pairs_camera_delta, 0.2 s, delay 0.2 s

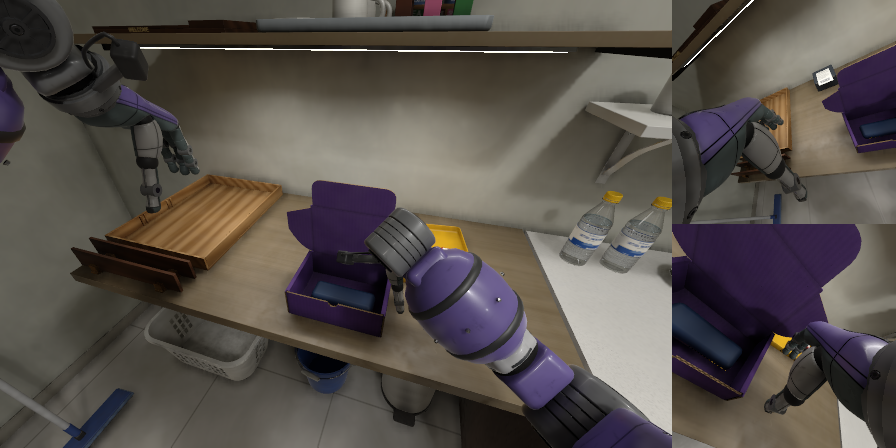R 134 129 541, 17 84 52, 31 -55 78, 78, tips 15 0 125, 21 93 126, 4 93 126, -12 93 122. L -236 -59 391, 0 82 57, 4 57 -82, 96, tips 15 12 123, 21 -106 124, 4 -106 125, -13 -107 122. Base. Camera 531, 0 -82 -57

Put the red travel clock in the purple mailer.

R: position x=+94 y=+17 z=-34 rotation rx=+0.8 ry=-1.4 rz=+2.6 thumb thumb_x=+0 thumb_y=+0 thumb_z=+0 index index_x=+0 index_y=+0 index_z=+0 middle middle_x=+0 middle_y=-1 middle_z=+0 ring ring_x=+0 ring_y=+1 ring_z=+0 | L: position x=+0 y=+0 z=+0 rotation rx=+0.0 ry=-0.1 rz=+0.0 | base forward=+0 left=+0 turn_left=+0.0
